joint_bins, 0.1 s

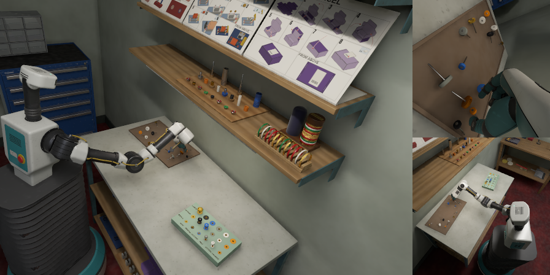R joints 60 33 62 58 -90 -89, 655 -437 62, 43 -15 -89, 30 95 -1, 22, tips 15 21 124, 16 73 126, 6 44 74, -10 40 66, -22 39 60. Torso joints 238. Base. Camera -628 -1187 1189, 75 35 -57, 50 -86 13

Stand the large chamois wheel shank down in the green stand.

128 128 127 129 128 126 58 128 128 128 128 128 128 128 128 128 128 128 128 128 128 128 128 128 128 128
